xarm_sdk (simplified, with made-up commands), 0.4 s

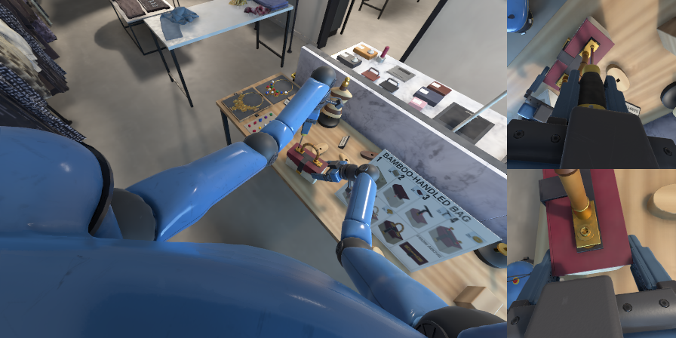R 614 -146 944, 31 62 -72, 90 -45 0, 83. L 676 -21 1130, 0 0 -100, 100 4 0, 30. Base. Head 18 60. Camera 94 21 1719, 47 15 -87, 31 -95 0
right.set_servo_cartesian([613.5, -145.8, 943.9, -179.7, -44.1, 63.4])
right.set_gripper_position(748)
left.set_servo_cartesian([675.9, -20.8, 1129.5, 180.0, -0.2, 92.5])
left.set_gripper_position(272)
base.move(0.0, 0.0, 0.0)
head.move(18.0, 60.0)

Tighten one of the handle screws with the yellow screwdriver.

right.set_servo_cartesian([613.4, -146.0, 944.0, -179.8, -44.0, 63.4])
right.set_gripper_position(705)
left.set_servo_cartesian([675.3, -21.4, 1121.1, 179.8, -0.3, 98.2])
left.set_gripper_position(3)
base.move(0.0, -0.1, 0.0)
head.move(17.9, 60.0)
